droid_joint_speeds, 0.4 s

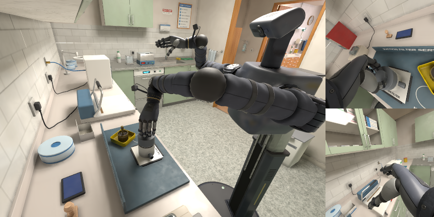R joints 72 76 -27 138 -134 89 -73, 479 -321 464, 81 28 -51, 52 -74 42, 96, tips 15 -12 123, 21 106 124, 4 106 125, -13 107 122, -28 104 102. L joints 106 3 -113 78 87 -101 141, 568 50 144, 1 0 -100, -32 -95 0, 31, tips 15 -23 124, 21 -69 125, 4 -69 125, -12 -63 122, -27 -65 109. Torso joints 743. Camera 541 604 550, -7 -89 -46, -100 6 4

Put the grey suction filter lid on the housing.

[-0.02, 0.01, 0.00, 0.01, -0.01, -0.01, 0.01, 0.00, 0.000, 0.000, 0.000, 0.000, 0.000, 0.000, 0.000, 0.000, 0.000, 0.000, 0.000, 0.000, 0.000, 0.000, 0.000, 0.17, 0.54, -0.09, 0.89, -0.74, 0.96, -1.26, 0.83, 0.000, 0.000, 0.000, 0.000, 0.000, 0.000, 0.000, 0.000, 0.000, 0.000, 0.000, 0.000, 0.000, 0.000, 0.000, 0.005]
